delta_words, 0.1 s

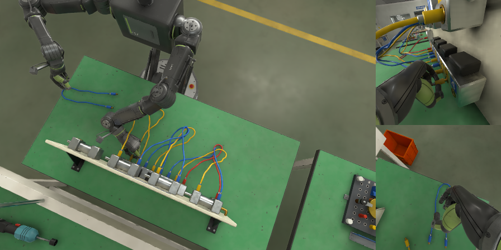R -591 1110 446, 33 76 -56, -77 56 31, 15, tips 17 26 107, 17 68 107, 7 43 74, -10 40 66, -22 39 59. L -273 1217 130, 2 83 -56, -90 26 36, 1, tips 17 -35 105, 19 -57 107, 6 -45 63, -10 -43 56, -22 -42 51. Base. Camera 2110, 0 97 24, 100 0 0

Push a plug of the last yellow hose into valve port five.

R right 0 open 1t500499500i500501500m500500500r500500500l501500500 L left 5 up 5 near 7 ccw 1 close 1t504479487i505521484m500500500r500500500l501501501 B500500500
